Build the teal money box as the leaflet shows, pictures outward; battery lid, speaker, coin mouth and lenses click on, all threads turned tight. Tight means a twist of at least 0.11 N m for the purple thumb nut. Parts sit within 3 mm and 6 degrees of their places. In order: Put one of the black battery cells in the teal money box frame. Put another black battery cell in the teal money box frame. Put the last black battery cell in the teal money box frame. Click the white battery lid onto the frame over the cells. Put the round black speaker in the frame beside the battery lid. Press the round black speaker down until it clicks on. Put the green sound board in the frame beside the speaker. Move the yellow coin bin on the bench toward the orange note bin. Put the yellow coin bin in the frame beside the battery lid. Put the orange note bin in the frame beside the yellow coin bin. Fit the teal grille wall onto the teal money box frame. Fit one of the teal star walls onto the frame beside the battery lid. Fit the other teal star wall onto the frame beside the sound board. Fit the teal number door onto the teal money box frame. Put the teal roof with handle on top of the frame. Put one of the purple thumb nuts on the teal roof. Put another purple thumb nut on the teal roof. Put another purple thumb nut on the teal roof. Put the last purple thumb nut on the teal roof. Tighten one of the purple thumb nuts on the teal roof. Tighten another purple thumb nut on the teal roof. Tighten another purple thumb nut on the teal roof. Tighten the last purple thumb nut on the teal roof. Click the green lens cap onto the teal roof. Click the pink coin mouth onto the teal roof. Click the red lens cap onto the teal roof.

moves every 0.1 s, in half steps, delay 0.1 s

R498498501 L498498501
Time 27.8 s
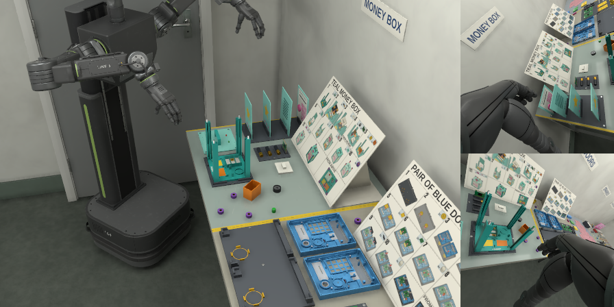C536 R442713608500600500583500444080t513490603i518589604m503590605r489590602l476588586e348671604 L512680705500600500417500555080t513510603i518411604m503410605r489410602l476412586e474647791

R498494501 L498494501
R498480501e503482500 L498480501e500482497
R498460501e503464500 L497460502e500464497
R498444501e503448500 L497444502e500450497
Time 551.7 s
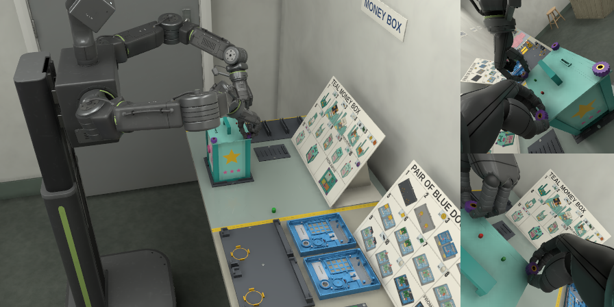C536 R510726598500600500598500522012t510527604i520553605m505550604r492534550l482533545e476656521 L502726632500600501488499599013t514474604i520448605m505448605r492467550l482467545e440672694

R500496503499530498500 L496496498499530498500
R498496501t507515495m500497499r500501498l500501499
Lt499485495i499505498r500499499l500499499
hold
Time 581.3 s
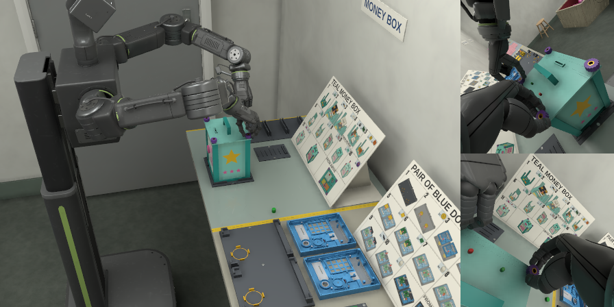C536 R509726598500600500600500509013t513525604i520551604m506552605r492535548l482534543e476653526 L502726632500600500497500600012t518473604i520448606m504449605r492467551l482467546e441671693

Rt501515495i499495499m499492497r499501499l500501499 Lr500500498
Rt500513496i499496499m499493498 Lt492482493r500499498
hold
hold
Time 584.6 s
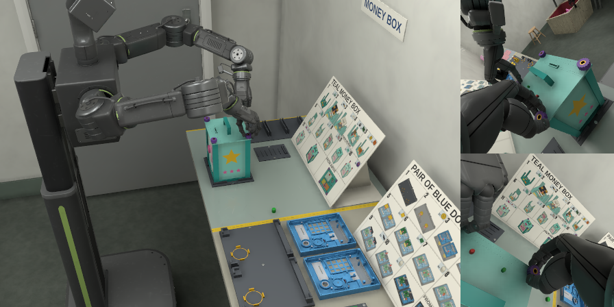C536 R509726599500600500600500508012t512526604i520549605m505553606r492534549l482534544e476652527 L502726632501600500502500600012t515473604i520450605m506446605r492465547l482465543e441671692

Rt503517494
Rr500501499
Ri498493497r500501499l500501499
hold
L498500497
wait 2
R498498497500496500500t501508498i499496499m500494498 Lt501493498i499503499m500504499
R499496496500492500500t500499500i501500500m500499500 Lt500499500i500499500m500500501
R498486494500478500500i500501500m500501500e493490483 Lt500501500m500499500
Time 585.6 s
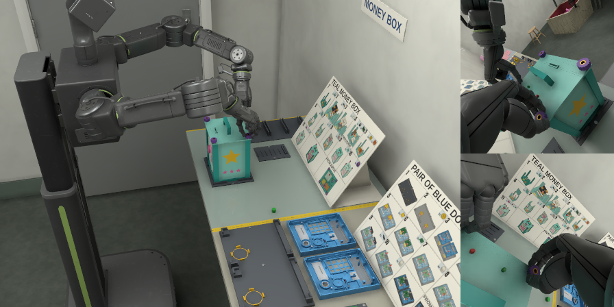C536 R509726598500600500600500510013t512525604i521549605m505553606r492535547l481535543e476652526 L502726632501600500502500600013t515474605i520449606m506446605r492465547l482465543e441672692

R498478494500460500500t500499500i500502500m500502500e488486469 Lt500501500i500498500m500498500
R498478497500426500500t500499500i499502500m500502500e484492445 Lt500502500i500498500m500497500
R498486497501396502500t500498500i500502500m500503500e481502435 Lt498497499i500502499m500502499r500501508l501502507
R498494497501382502500t500495500i500508500m500505500r500499503l501499502e482506439 Lt498492498i499505499m499505499r500501507
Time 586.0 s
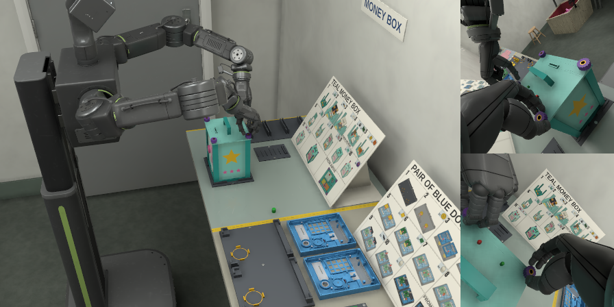C536 R509723598499600499590501544017t512524604i521551605m505556606r492535547l481535543e474651519 L502726632501600500502500600017t515476605i520448605m506444605r492465549l482466544e442672692

R499496498503380500500m500504499l500499502 Lt499487496i499507498m499507498r500500503l500501503
R500500500503394498500i499506500r500498504l501498505 Lr500500498l500500498
R501510502505416497500i499503500r500499505l500499503 Lt500486496i499505498m500505498l500500498
R501516502506442498500t500505500i499495500m500495500r500500505l501499505 Lt500485495i499506498m500506497r500500498l501499498
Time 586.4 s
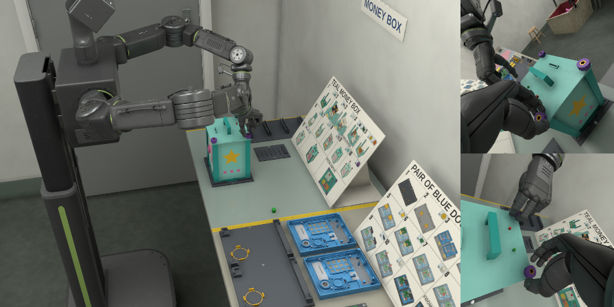C536 R509724598500600499548501588027t512519604i520559605m505559605r492533552l482533547e473654512 L502726632501600500502500600012t514474604i520451605m505447605r492466551l482467546e441672692

R500514500504464499500i500495500m500495500 Lt500483495m500507497r500500498l501499498
R499508498502484499500i500495500 Lt500482494i499508498m500508497r500500498
R497502500500502500500t500504500i500495500m500495500 Lt500481493i499508497r500500498l500500498
R497502500500524500500t500499500i500495500m500495500 Lr500499498
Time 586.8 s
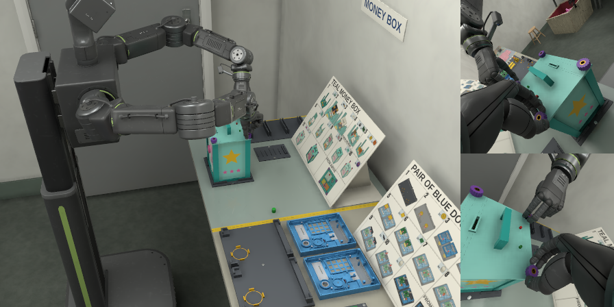C536 R509726598500600500535500594017t512524604i520553605m505554605r492534555l482533550e473658511 L502726632500600500502500600011t514473604i520451605m505447605r492466549l483466544e441672692

R497500500500550500500t500498500i500495500m500495500e499476513
R497500500500570500500t501501500i500499500m500499500
R497500500500582500500t501509498i499496498m500496498r500500499l500500499
R499500498502588499500t502517495i498493497m499493496r500500497l500500498 Lt499488496i498505498m499506497r499499499l500499499
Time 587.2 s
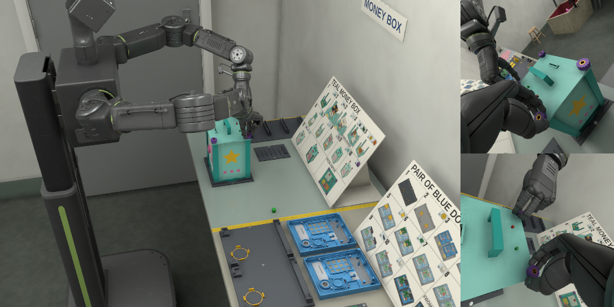C536 R509726598499600499564501577015t512524604i520550605m505553606r492534555l482533550e473654513 L502726632501600500502500600011t514473604i520451605m505447605r492465548l482466543e441672692

R499498498502588499500t502519493i498491496m499490495
R500498500500588497500t503518494l501500498
R502498499500588497500t503514496i499493498m500490496r500500498l501500498
R500498497500578497500t502512497i499495499m500491497r500500498e515496556
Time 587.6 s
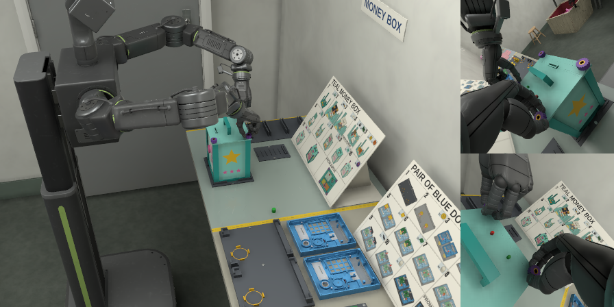C536 R509726598500600500593500537012t511526604i520548604m505553605r492534552l483533547e475655520 L502726632501600500502500600011t514473604i520450605m505446605r491464547l482465543e442672692

R500498497500560500500t503511497i499496499r500500498l500500498
R499498496500538500500t503512496m499491496r500500498l500500498e504484537 Lt500486495i499507498m500508497
R499498496500520500500t505515495i499496498m499489495r500500498 Lt500484495i499508498m500509497
Rt505517495i499495498m499488495r500500498l500500498 Lt500483494i499509497m500510496
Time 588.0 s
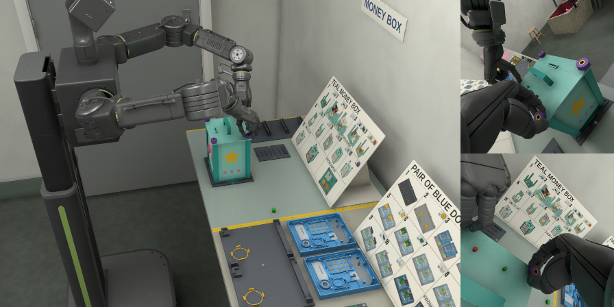C536 R509726599500600500599500510012t510526604i520548605m505554606r492534550l482533545e476653526 L502726632501600500502500600011t514472604i520450605m505446605r491464547l482465543e442672692

Rt506517494r500501498l500501498
hold
hold
R499498496500498500500t503509498i499497499m500494498 Lt500491497i499504498m500505498
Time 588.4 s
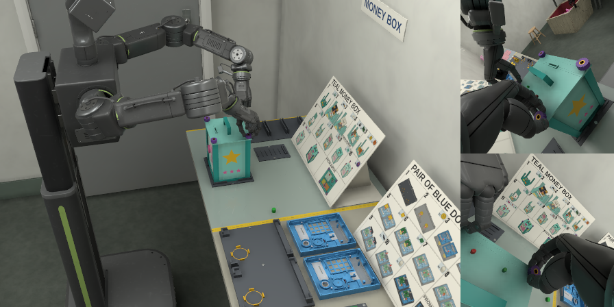C536 R509726599500600500600500509011t511527604i520548604m505554606r492535548l482534543e476652526 L502726632501600500502500600011t514472604i520451605m505446605r491464547l482465543e441672692

R499496496500492500500t499500500i500499500m500499500r500499501l500499501 Lt500499500i500499500m500500501
R498486494500480500500t499499500i500501500m500501500 Lt500501500m500499500
R500478493500462500500t500499500i500502500m500502500 Lt500502500i500499500m500498500
R500478493500434500500t500498499i500502499m500502499e484492445 Lt500502500i500498500
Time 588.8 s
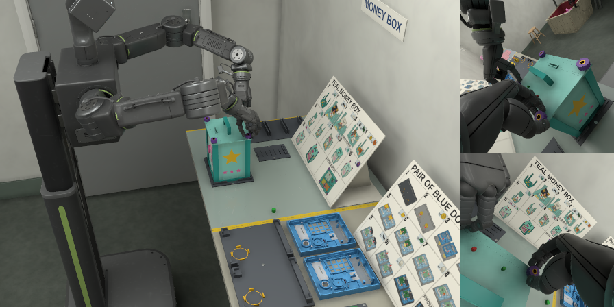C536 R509725598501600500598499518015t510524604i521550605m506555606r492534549l482533544e476652524 L502726632500600500502500600015t515474604i521449605m505445605r491464547l482465543e441672692

R498486494501410502500t500498500i500502500m500503500e482498439 Lt498500500i499500500m501503500r500502508l500502508
R497494495501394502500t501495500i500508500m500505499r500500502l500500501e483502444 Li499500500m501505500
R496498498501390502500i500508501m500504500r500500503l500500503 Lt498499500i499500500
R498506501502406499500t502497501i499507501m500502500r500499503
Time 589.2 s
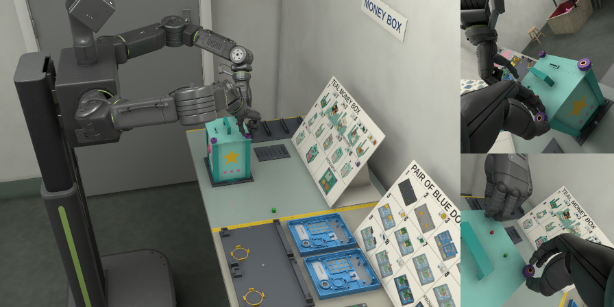C536 R509723597499600499575502567024t511521604i520556605m506559605r492533550l482533545e473651515 L502726631501600500502500600016t514476605i520449605m506447606r491466554l482467550e442672692

R500514503503428498500t502504501i499498501m500496500r500500505l500500505 Lt499491497i500503499m499503498l501500500
R500514503503454498500t501506500i500495500m500495500 Lt500484495i499507498m499506497r500500498l501500498
R498510501503474498500t501507500i500494500m500494500 Lt501479493i499509497m499509496
R497504500502494499500t500506500i500494500m500495500 Ll501500498
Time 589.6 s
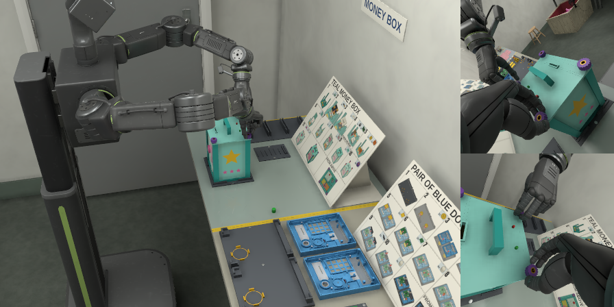C536 R509726598500600500549500587017t512525605i520554605m506555605r492533555l482533550e473655512 L502726632500600500502500600012t514474604i520451605m505447605r491466554l482467549e441672692

R497502500502510499500t500499500i500494500m500494500 L499498498r500500498l501500498
R497500500500532500500t500502499i500498499m500499499 Lr500500498
R497502500501552502500t501509497i499496498m499496498r500500499l501500499 Lm500510496r500500498l500500498
R497500500501568502500t502518494i498494497m499493496r500500498l501500498e504488524 Lr500500498l500500498
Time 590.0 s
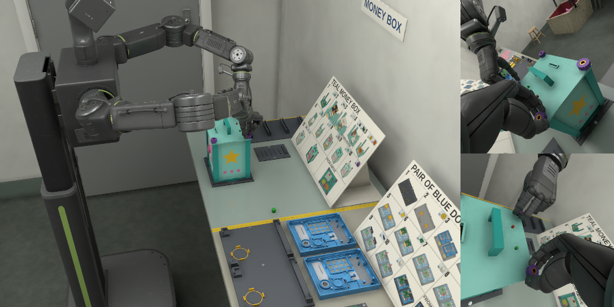C536 R509726598500600500560500580015t512525604i520551605m506554605r492533555l482533550e473654513 L502726632500600500502500600011t514473604i520451605m505447605r491466552l483467547e442672692

R499500498500574500500t503521493i498491497m499490496r500500497
R500498500499576498500t504519493l501500498 Lt499485494i499505498m500508496r500500498l500499498
R502498499500578497500t504512496i499494498m500492497r500500498l500500498 Lt499488496i499504499m500507497r500499498
R502498499502578499500i499495498r500500498 Ll500499498
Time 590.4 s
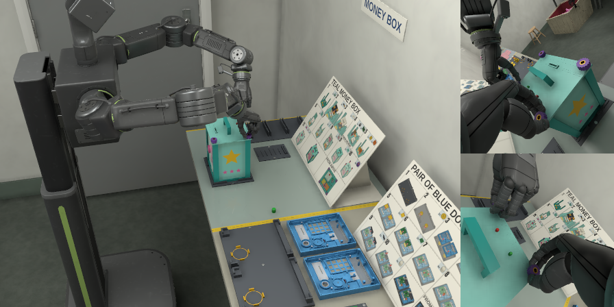C536 R509726598500600499588500548012t510527604i520550605m505554605r492533552l483533548e474653518 L502726632501600500502500600012t514473604i520450605m506447605r492466549l482466545e442672692

R502498499502574499500t506514495m500491496r500500498l500500498e513496554 Lr500499498
R500498497500560500500t507517495i498493498m499490496r500500498 Ll500499499
R499498498500544500500t508519494r500500498l500501498
Rt509519494m499490496r499500498
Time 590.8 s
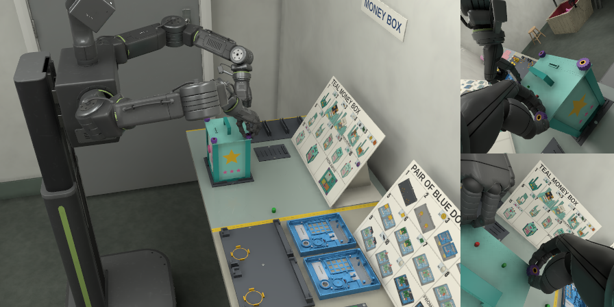C536 R509726598500600500599500514012t508527604i520550605m505554605r492533550l482533546e476652525 L502726632501600500502500600012t514473604i520450605m506447605r492465548l482465543e442672692

Rt510519493i498493497l500501498
Rt511519493r500501498 Li499505498r500499499
hold
hold
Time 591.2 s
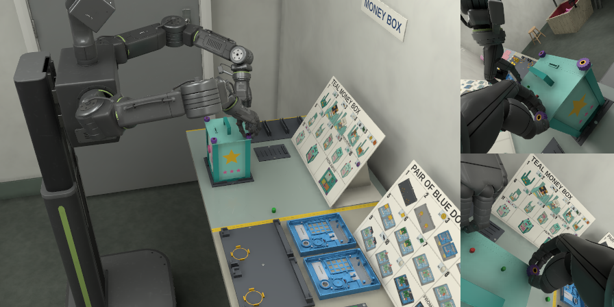C536 R509726598500600500600500509012t508527604i520550605m505554605r492534548l482534544e476652526 L502726632501600500502500600012t514473604i520450605m506447605r492465547l482465543e442672692

R499498498500498500500t506510498i499496499m500494498 Lt500494498i500502499m499504498
R500496497500494500500t499500500i500499500m500499500r500499501 Lt500499500i500500501m500501500r500501500
R499488496500480500500t500499500i500501500m500501500 Lt500501500i500499500m500499500
R498478494500462500500t500499500i500502500m500502500 Lt500502500i500498500m501498500
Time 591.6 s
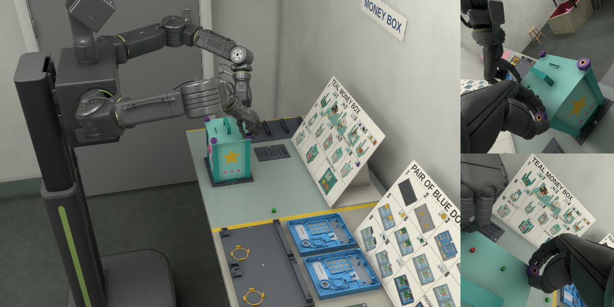C536 R509725598500600500599500512014t507525604i521551605m506554606r492533548l482534544e476652525 L502726632501600500502500600014t515475605i520449605m506446605r492465547l482465543e442672692

R498478494500434500500t501499500i500502500m500503500 Lt500502500i500498500m500497500
R498486497500410500500t501498500i500503500m500503500e483500441 Lt498497500i500501500m499502500r500501508l501502507
R498494497500394500500t502494500i500507500m500505500r500500502l500499501e483502444 Lt499492498i499504499m499504499r500501507l501502506
R499498498502390499500t503494500m500503500r499501504l500499504 Lt499487497i499506499m499507498r500500503l501501503
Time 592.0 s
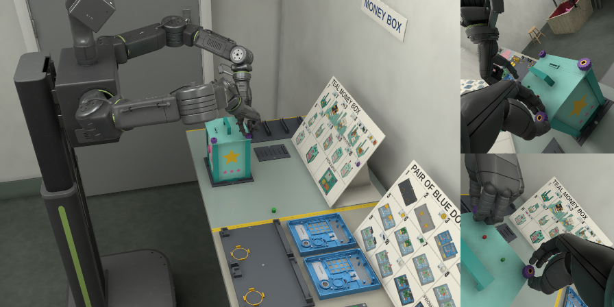C536 R509723597499600499584501554020t508523604i521554605m506558606r492533549l482534544e473652516 L502726632501600500502500600015t514475605i520449605m505446605r492467552l482467548e442672692

R498506501503406498500t503496500i499505500 Lt499490497i499504499m500504498r500500498l500500498
R498514501503428498500t503505500i499497500m500496499r500501505l500500505 Lt500489497i499504499m500505498l501500498
R498516501503454498500m500494499r500500504 Lt500488496i499505498r500500498l501500498
R498512501m500494500 Lt500486496i499506498m500506498r500500498l501499498
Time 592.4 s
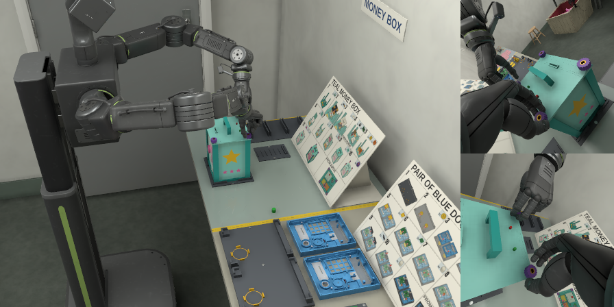C536 R509725598500600499551500586020t512523604i520556605m506557605r492534554l482533549e473654512 L502726632500600500502500600013t514474604i519450605m505447605r492466551l483467546e442672692

R497506500503494500500t501504500i500496500m500495500 Lt500484494i499507497m500507497r500500498l500500498
R497502500501510502500t501499500i500496500m500498500e501492509 Lt500482494m500508497r500499498l500500498
R497500500500532500500i500496500m500501500 Lt500481493i499508497l500500498
R497500500500552500500t500501500i500500499m500499500 Ll500499499
